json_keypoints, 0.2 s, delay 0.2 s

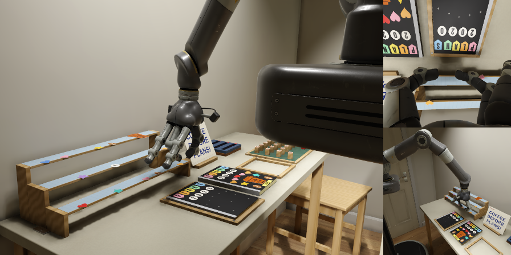R 638 -223 95, 2 6 -100, -17 98 6, 34, tips 0 -30 158, 30 124 157, 0 27 160, -30 125 157. Base. Camera -62 492 399, 67 -71 -21, -73 -69 2
{"arm": {"points": [635.6, -230.7, 214.7, 642.9, -249.9, 93.4, 633.6, -196.5, 96.6], "thumb": [0.0, -30.1, 158.1], "index": [30.3, 124.2, 157.4], "middle": [0.0, 27.5, 160.2], "ring": [-30.3, 124.7, 157.0]}, "base": [0.0, 0.0, 0.000]}

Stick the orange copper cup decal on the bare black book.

{"arm": {"points": [713.2, -215.7, 261.3, 722.7, -238.2, 140.7, 713.3, -184.3, 142.3], "thumb": [0.0, -29.7, 158.2], "index": [30.3, 124.5, 157.6], "middle": [0.0, 27.3, 159.5], "ring": [-30.3, 124.7, 157.3]}}
